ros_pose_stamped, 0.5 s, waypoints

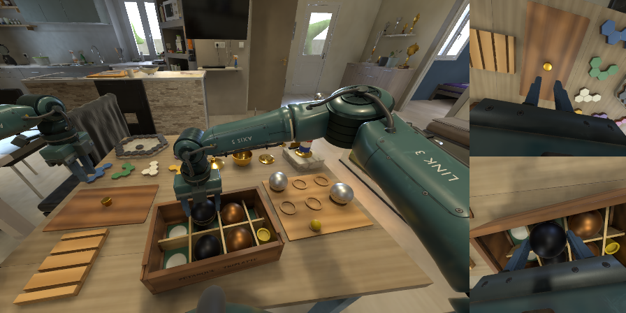R 418 48 103, -1 0 -100, 12 -99 0, 72. L 551 408 152, 0 1 -100, 100 -2 0, 26. Base. Camera 117 -10 486, 82 -9 -57, -11 -99 0
right_pose: {position: {x: 0.4175, y: 0.0475, z: 0.1026}, orientation: {x: -0.998, y: -0.060, z: 0.004, w: 0.000}}
right_gripper: {position: 0.0720}
left_pose: {position: {x: 0.5507, y: 0.4078, z: 0.1523}, orientation: {x: -0.713, y: -0.701, z: -0.002, w: 0.004}}
left_gripper: {position: 0.0257}
base: {forward: 0.0000, left: 0.0000, turn_left: 0.000}

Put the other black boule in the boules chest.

right_pose: {position: {x: 0.4167, y: 0.0476, z: 0.0748}, orientation: {x: -0.998, y: -0.060, z: 0.003, w: 0.000}}
right_gripper: {position: 0.0618}
left_pose: {position: {x: 0.5503, y: 0.4078, z: 0.1526}, orientation: {x: -0.713, y: -0.701, z: -0.002, w: 0.004}}
base: {forward: -0.0002, left: -0.0001, turn_left: 0.000}
